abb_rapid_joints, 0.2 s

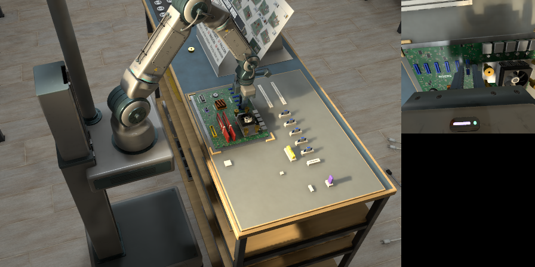R joints -16 35 -6 114 7 32 5, 514 83 56, -1 0 -100, -2 -100 0, 17. Torso joints 541. Base. Camera -25 -1017 1257, 20 63 -75, 95 -32 -1
MoveAbsJ [-15.5,35.4,-6.4,113.7,6.9,31.9,5.4], vmax, fine, tool0;
g_MoveTo 16.7;
Set_torso [541.0];
Set_base [0.0,0.0,0.0];

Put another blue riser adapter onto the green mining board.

MoveAbsJ [-15.7,33.6,-6.7,113.6,6.6,33.9,5.6], vmax, fine, tool0;
